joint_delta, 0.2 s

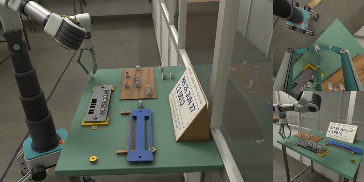R joints 52 51 -89 135 53 -87 96, 357 -146 55, 0 -1 -100, 98 -20 0, 31, tips 0 -22 199, 18 11 199, -19 11 200. Torso joints 522. Base. Camera 92 -1478 680, 33 80 -50, 91 -40 -5

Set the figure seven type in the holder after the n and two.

R495498499498492504502499t500500500i500500500m501499500 B500500500
